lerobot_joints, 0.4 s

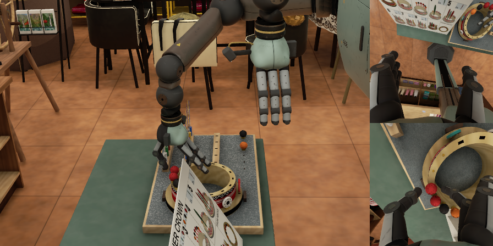R joints 86 17 -111 71 -68 3 -16, 598 -122 908, 0 0 -100, -94 33 0, 40, tips 0 -30 145, 23 98 133, 0 28 146, -23 103 129. L joints 151 44 -121 131 -75 41 -100, 387 215 1258, 0 0 -100, 0 -100 0, 126, tips 0 76 145, 23 -74 147, 0 -74 147, -23 -74 147. Torso joints 847. Base. Camera 589 1218 1727, -2 -89 -45, -100 5 -5
{"right_j1.pos": 85.8, "right_j2.pos": 17.2, "right_j3.pos": -110.9, "right_j4.pos": 70.6, "right_j5.pos": -67.6, "right_j6.pos": 3.1, "right_j7.pos": -15.7, "right_grip.pos": 32, "right_thumb_x.pos": 0.0, "right_thumb_y.pos": -29.5, "right_thumb_z.pos": 145.1, "right_index_x.pos": 23.0, "right_index_y.pos": 98.4, "right_index_z.pos": 132.8, "right_middle_x.pos": 0.0, "right_middle_y.pos": 28.0, "right_middle_z.pos": 146.5, "right_ring_x.pos": -23.0, "right_ring_y.pos": 102.8, "right_ring_z.pos": 129.1, "left_j1.pos": 150.7, "left_j2.pos": 44.4, "left_j3.pos": -120.8, "left_j4.pos": 130.6, "left_j5.pos": -74.8, "left_j6.pos": 40.5, "left_j7.pos": -99.9, "left_grip.pos": 100, "left_thumb_x.pos": 0.0, "left_thumb_y.pos": 75.7, "left_thumb_z.pos": 144.9, "left_index_x.pos": 23.0, "left_index_y.pos": -74.0, "left_index_z.pos": 146.6, "left_middle_x.pos": 0.0, "left_middle_y.pos": -74.0, "left_middle_z.pos": 146.6, "left_ring_x.pos": -23.0, "left_ring_y.pos": -74.0, "left_ring_z.pos": 146.6, "t1.pos": 846.6, "forward.pos": 0.0, "left.pos": 0.0, "turn_left.pos": 0.0}

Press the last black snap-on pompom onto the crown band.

{"right_j1.pos": 88.4, "right_j2.pos": 24.7, "right_j3.pos": -109.1, "right_j4.pos": 83.8, "right_j5.pos": -70.1, "right_j6.pos": 0.4, "right_j7.pos": -12.2, "right_grip.pos": 40, "right_thumb_x.pos": 0.0, "right_thumb_y.pos": -35.1, "right_thumb_z.pos": 145.1, "right_index_x.pos": 23.0, "right_index_y.pos": 102.6, "right_index_z.pos": 129.6, "right_middle_x.pos": 0.0, "right_middle_y.pos": 33.7, "right_middle_z.pos": 146.4, "right_ring_x.pos": -23.0, "right_ring_y.pos": 102.7, "right_ring_z.pos": 129.2, "left_j1.pos": 150.8, "left_j2.pos": 44.4, "left_j3.pos": -120.8, "left_j4.pos": 130.7, "left_j5.pos": -74.8, "left_j6.pos": 40.6, "left_j7.pos": -99.8, "left_grip.pos": 100, "left_thumb_x.pos": 0.0, "left_thumb_y.pos": 75.7, "left_thumb_z.pos": 144.9, "left_index_x.pos": 23.0, "left_index_y.pos": -74.0, "left_index_z.pos": 146.6, "left_middle_x.pos": 0.0, "left_middle_y.pos": -74.0, "left_middle_z.pos": 146.6, "left_ring_x.pos": -23.0, "left_ring_y.pos": -74.0, "left_ring_z.pos": 146.6, "t1.pos": 846.6, "forward.pos": 0.0, "left.pos": -0.1, "turn_left.pos": 0.0}
